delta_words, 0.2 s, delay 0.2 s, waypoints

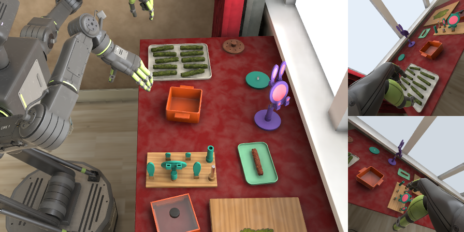R -136 819 840, 0 100 0, 99 0 -12, 96, tips 15 -12 123, 21 106 124, 4 106 125, -13 107 122, -28 104 102. L -126 905 1297, 7 100 -6, -90 9 42, 38, tips 15 -10 124, 16 -82 125, 6 -44 75, -10 -40 66, -22 -39 60. Base. Camera 1142, 0 76 65, 100 0 0

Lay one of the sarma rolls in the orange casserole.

R near 1 tipaway 0 L right 15 down 30 away 7 tipnear 2 cw 12 tipright 4 close 15t500489500i500512500m500501500r500500500l500500500
